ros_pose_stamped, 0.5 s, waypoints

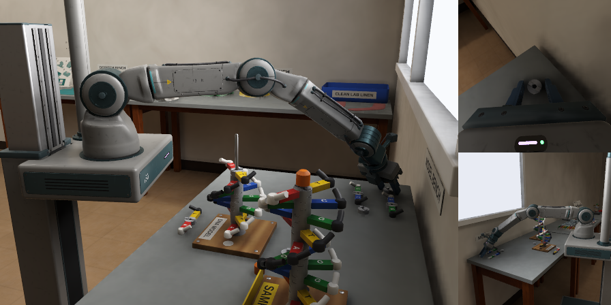R 840 217 796, 47 44 -77, 69 -72 0, 43. Base. Camera 489 -999 1253, -11 95 -28, 99 11 -1
pose: {position: {x: 0.8397, y: 0.2173, z: 0.7965}, orientation: {x: -0.872, y: -0.351, z: -0.317, w: 0.125}}
gripper: {position: 0.0433}
base: {forward: 0.0000, left: 0.0000, turn_left: 0.000}

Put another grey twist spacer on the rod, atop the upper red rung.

pose: {position: {x: 0.8390, y: 0.2175, z: 0.7969}, orientation: {x: -0.872, y: -0.351, z: -0.317, w: 0.125}}
gripper: {position: 0.0000}
